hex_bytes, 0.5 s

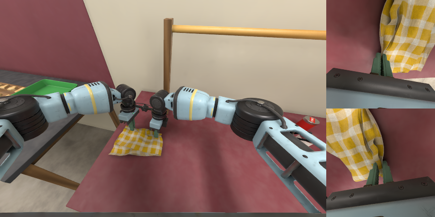R -33 497 311, -11 98 -17, 27 20 94, 11. L -168 497 350, 0 98 -21, -29 -20 -94, 3. Base. Head 0 45. Camera 1316, 0 70 71, 100 0 0

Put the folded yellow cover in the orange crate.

80F7926ED7E48057FAF5D8178736EE83B809805FFF800800800800800
